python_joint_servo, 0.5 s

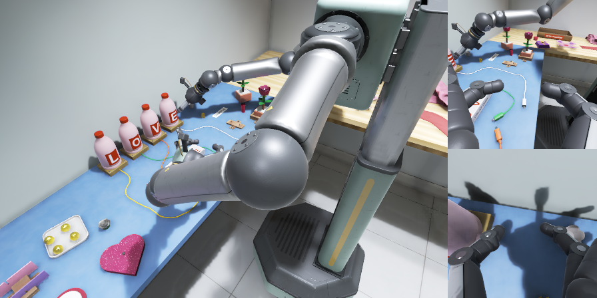R joints 40 11 -51 69 -14 -52 146, 742 -19 825, 68 12 -72, 18 -98 0, 48, tips 0 -34 145, 23 102 129, 0 32 147, -23 103 129. L joints 88 97 -127 107 -15 67 127, 350 319 993, 13 -98 -14, -99 -14 0, 46, tips 0 33 129, 23 -96 135, 0 -31 131, -23 -103 129. Torso joints 766. Base. Camera -28 801 1492, 42 -63 -65, -85 -52 -4
right.servo_j([0.692, 0.189, -0.884, 1.212, -0.237, -0.909, 2.541])
right.gripper.move(0.048)
right.move_thumb(0.000, -0.034, 0.145)
right.move_index(0.023, 0.102, 0.129)
right.move_middle(0.000, 0.032, 0.147)
right.move_ring(-0.023, 0.103, 0.129)
left.servo_j([1.544, 1.701, -2.221, 1.864, -0.267, 1.174, 2.208])
left.gripper.move(0.046)
left.move_thumb(0.000, 0.033, 0.129)
left.move_index(0.023, -0.096, 0.135)
left.move_middle(0.000, -0.031, 0.131)
left.move_ring(-0.023, -0.103, 0.129)
torso.move(0.766)
base.move(0.000, 0.000, 0.000)

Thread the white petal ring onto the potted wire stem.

right.servo_j([0.673, 0.221, -0.857, 1.255, -0.243, -0.931, 2.544])
right.gripper.move(0.039)
right.move_thumb(0.000, -0.030, 0.145)
right.move_index(0.023, 0.103, 0.129)
right.move_middle(0.000, 0.028, 0.146)
right.move_ring(-0.023, 0.102, 0.130)
left.gripper.move(0.047)
left.move_thumb(0.000, 0.033, 0.130)
left.move_index(0.023, -0.100, 0.131)
